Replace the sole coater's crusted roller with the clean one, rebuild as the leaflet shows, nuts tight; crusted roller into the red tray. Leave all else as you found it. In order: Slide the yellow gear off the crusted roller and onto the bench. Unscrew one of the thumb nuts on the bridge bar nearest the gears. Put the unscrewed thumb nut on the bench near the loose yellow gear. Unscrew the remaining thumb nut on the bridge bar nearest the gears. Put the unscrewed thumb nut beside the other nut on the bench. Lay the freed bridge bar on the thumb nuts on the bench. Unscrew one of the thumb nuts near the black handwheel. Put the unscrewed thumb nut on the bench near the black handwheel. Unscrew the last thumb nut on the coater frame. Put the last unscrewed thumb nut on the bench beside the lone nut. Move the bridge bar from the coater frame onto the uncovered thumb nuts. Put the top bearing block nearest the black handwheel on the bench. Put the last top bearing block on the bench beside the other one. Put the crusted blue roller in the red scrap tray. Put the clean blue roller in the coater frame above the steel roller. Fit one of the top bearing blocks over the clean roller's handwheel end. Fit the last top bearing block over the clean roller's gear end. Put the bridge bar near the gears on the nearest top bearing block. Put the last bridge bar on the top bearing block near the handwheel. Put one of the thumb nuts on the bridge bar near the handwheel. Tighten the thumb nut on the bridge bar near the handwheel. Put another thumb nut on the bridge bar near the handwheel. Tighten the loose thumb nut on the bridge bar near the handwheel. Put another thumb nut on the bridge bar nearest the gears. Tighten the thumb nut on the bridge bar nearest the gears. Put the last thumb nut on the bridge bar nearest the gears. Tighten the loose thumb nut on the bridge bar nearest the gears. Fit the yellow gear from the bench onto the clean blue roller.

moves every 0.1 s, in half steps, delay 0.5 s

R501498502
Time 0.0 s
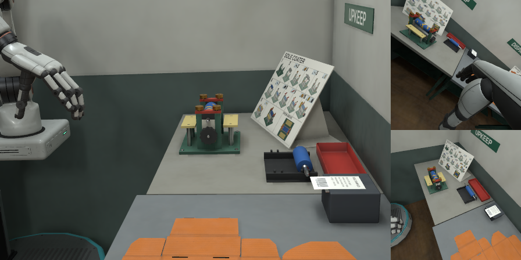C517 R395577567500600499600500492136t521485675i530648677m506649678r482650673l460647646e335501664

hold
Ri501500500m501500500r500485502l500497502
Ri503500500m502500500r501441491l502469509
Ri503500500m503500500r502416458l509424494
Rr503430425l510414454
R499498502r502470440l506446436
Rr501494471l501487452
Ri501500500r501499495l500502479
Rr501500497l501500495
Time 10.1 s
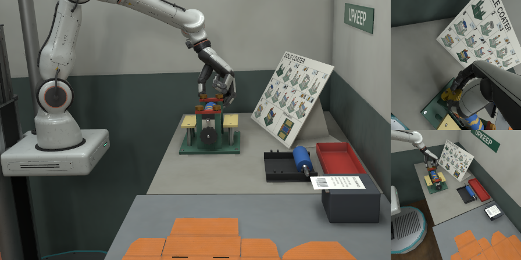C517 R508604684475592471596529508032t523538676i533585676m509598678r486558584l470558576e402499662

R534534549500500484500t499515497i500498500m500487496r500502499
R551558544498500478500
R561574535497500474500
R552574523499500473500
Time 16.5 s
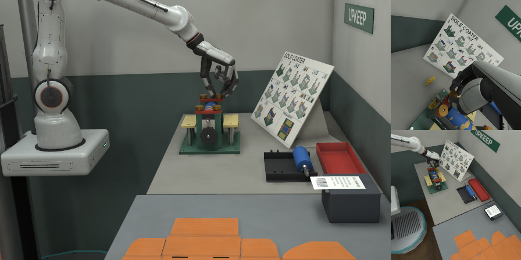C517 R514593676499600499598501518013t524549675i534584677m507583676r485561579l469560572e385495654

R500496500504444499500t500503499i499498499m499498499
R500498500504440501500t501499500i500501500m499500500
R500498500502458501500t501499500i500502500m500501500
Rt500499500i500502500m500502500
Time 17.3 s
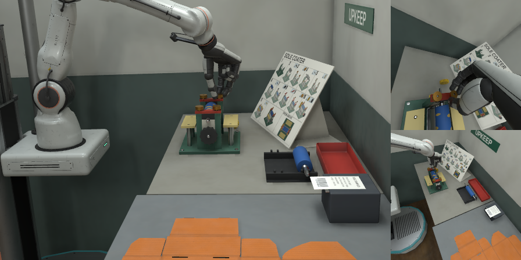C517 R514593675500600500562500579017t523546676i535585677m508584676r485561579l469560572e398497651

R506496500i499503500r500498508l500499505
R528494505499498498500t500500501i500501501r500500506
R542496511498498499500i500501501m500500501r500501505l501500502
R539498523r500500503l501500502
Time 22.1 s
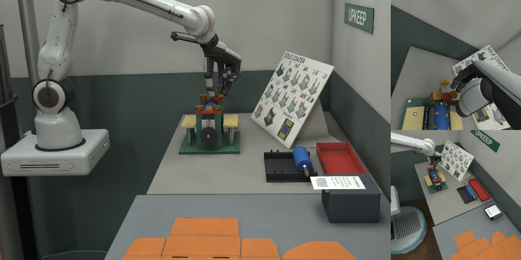C517 R514592675500600499558500581035t525538677i534594678m509594678r486557594l470556584e400498651

R499498542t502505499
R478498541501502498500t504505499
R458498528t508505500
R448498508t512502501
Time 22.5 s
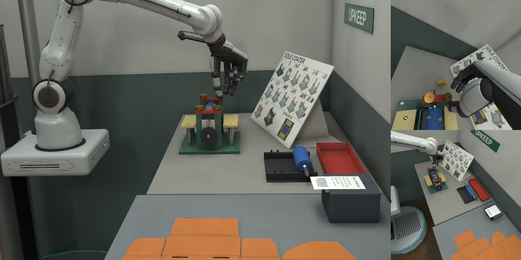C517 R521592677500600499558501581037t521535677i534594678m509594678r486557594l470556584e405499651

R452498482t513493502
R473500462t506491502
R496498455t501493501
R517498462t497495501
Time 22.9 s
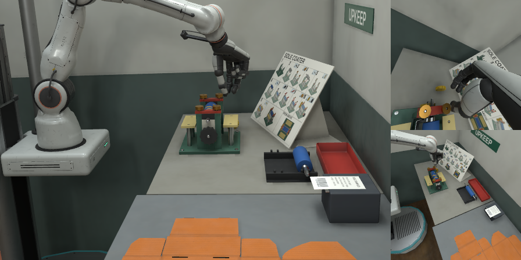C517 R521592685501600499558501581030t511543675i534594678m509594678r486557594l470556584e407500653

R533498475t495497501
R539500492t493499500
R537500513t493504499
R523498533t495507498
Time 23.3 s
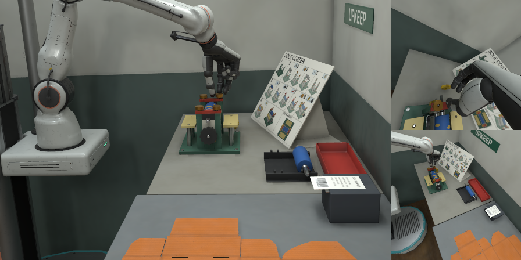C517 R514592681501600499559500581032t528541676i534594678m509594678r486557594l470556584e399497653

R501496543t498509498
R478498541t502509499
R457498526t507507499
R450498507t512503501
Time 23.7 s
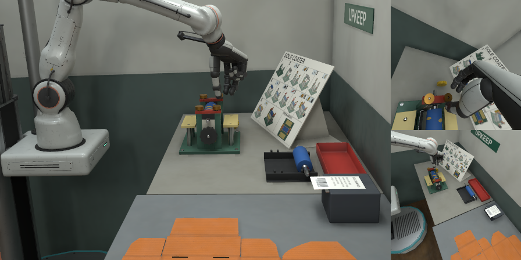C517 R520592677500600499559500581041t523532678i534594678m509594678r486557594l470556584e405499651

R452498484t514495502
R471498462t508491503
R496500454t503490502
R517500462t499492502
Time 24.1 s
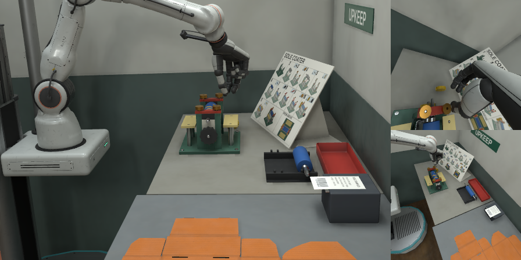C517 R521592685501600499558501581030t509543675i534594678m509594678r486557594l470556584e406500653

R532500473t495493501
R541500489t492496501
R537498513t492502499
R523498533t494506499
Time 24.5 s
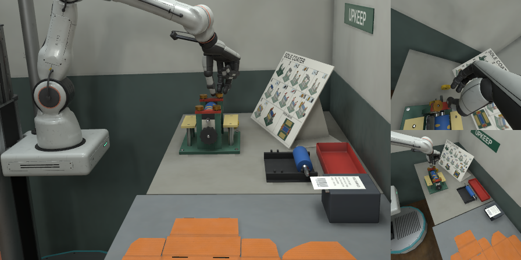C517 R514592681501600499559500581029t527543676i534594678m509594678r486557594l470556584e399497653

R501498543t497509498
R478498541t502510499
R458498528t507509499
R450500507t511504500
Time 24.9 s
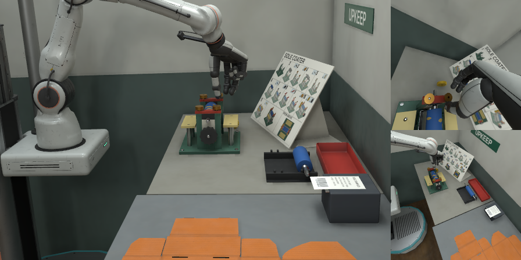C517 R520592677500600499559500581042t524531678i534594678m509594678r486557594l470556584e405499651

R455500481t510495502
R473498462t505492502
R496498455t502493501
R508500461t498494501
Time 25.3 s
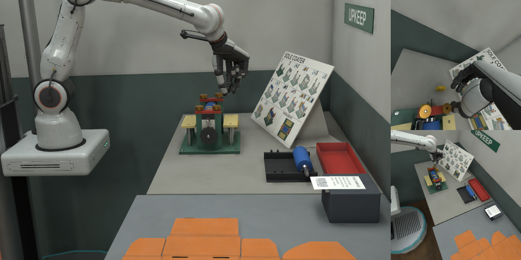C517 R521592685501600499558501581030t510543675i534594678m509594678r486557594l470556584e406500653

R502500468
R492500479t496499500
R491498490t497501500
R495498497
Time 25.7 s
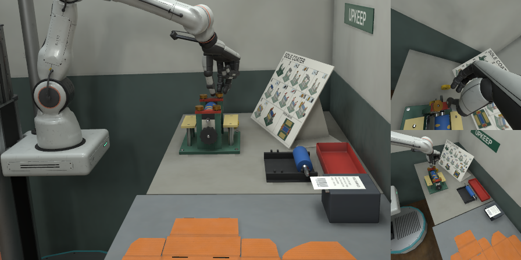C517 R514592681501600499559500581031t526542676i534594678m509594678r486557594l470556584e399497653

hold
Rt499505500i500495500m500495500
Rt500510500i500489500m500489500
Rt500502499i500498499m500499499
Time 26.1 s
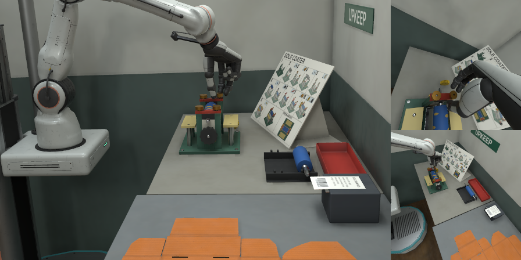C517 R514592675501600500559500581035t523537677i534594678m509594678r486557594l470556584e400498651

Rt500507498i500496498m500497498r500500499l500500499
Rt501510497i499496498m500496497r500500496l501500496
Rt501514497i499493499m500493498l501501496
Rm500494498r500500496l501501496
R498498499m500494498r500500496l501501497
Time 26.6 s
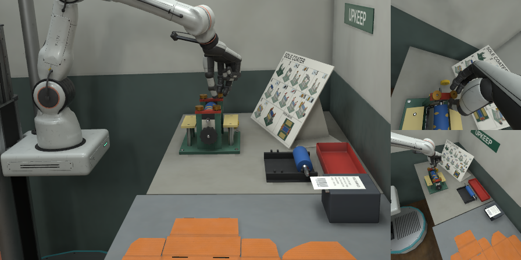C517 R514592675500600499559500581021t521544677i534587679m509587679r486557594l470556584e400498651

Rt501512497i499494498m500493498r500500496l501501497
Rr500501496l500501497
Rr500501496l500501497
hold
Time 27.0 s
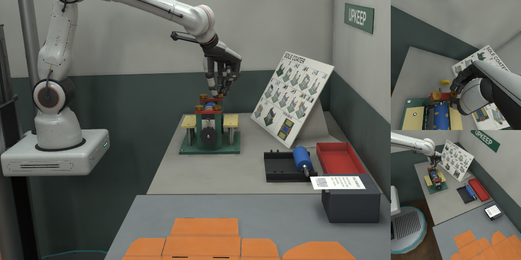C517 R514592675500600499559500581017t522548676i533586677m509587677r486557590l470556580e400498651

Rr499501496l500501497
R498498499
R498496499
R498494499r500502498l500501499
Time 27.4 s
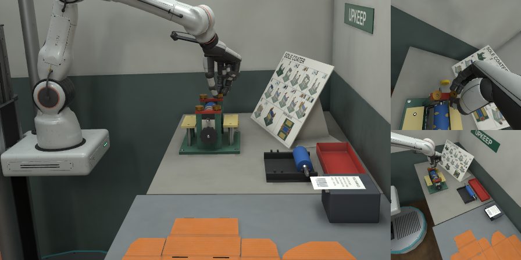C517 R514592675500600499559500581017t521548676i533585677m509587677r486557585l470558576e400497651

R498492499
R498492499
hold
hold
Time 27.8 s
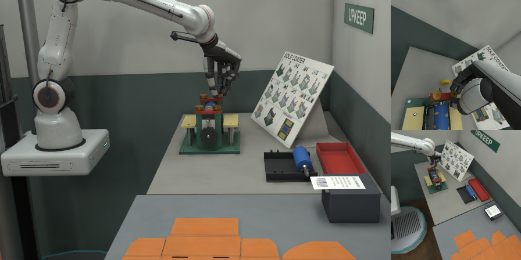C517 R514592675500600499559500581017t521548676i533585677m509587678r486558581l469559573e400497651

hold
R498488499
R496478501
R492472515500502500500
